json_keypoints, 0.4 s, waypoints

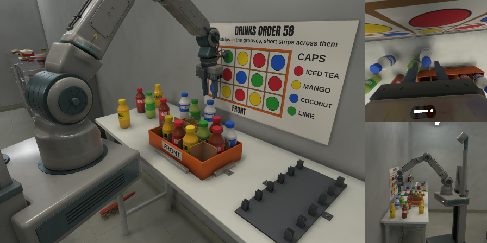R 618 -117 160, 7 -2 -100, -33 -94 0, 43. Base. Camera -226 -519 434, 77 50 -39, 53 -85 -2
{"arm": {"points": [610.3, -113.8, 279.3, 628.9, -86.9, 159.6, 607.7, -146.7, 159.7]}, "base": [0.0, 0.0, 0.000]}

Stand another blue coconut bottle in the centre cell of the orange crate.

{"arm": {"points": [612.7, -115.6, 247.4, 630.9, -88.5, 127.6, 610.3, -148.4, 127.7]}}
